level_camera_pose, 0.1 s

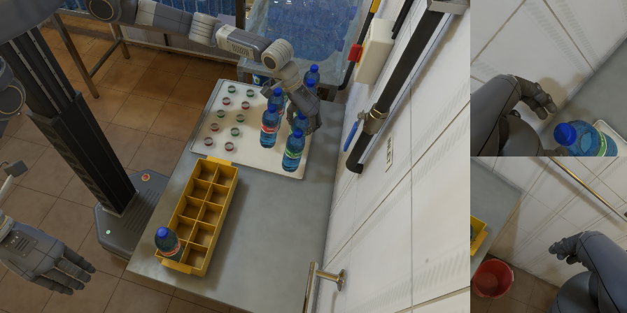R -346 638 181, 0 100 0, 92 0 -40, 96, tips 15 -12 123, 21 106 124, 4 106 125, -13 107 122, -28 104 102. L 198 755 626, 0 100 0, -84 0 55, 43, tips 15 -17 124, 24 -76 126, 7 -75 125, -10 -41 66, -21 -40 60. Base. Camera 995, -1 83 56, 100 1 0
R413659295500600500592500460096t500500500i500500500m500500500r500500500l500500500 L549689407500600500416500555043t500500500i500500500m500500500r500500500l500500500 B500500500

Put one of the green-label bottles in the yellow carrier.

L549690406500600500416500555044t500501500i500499500l501500499
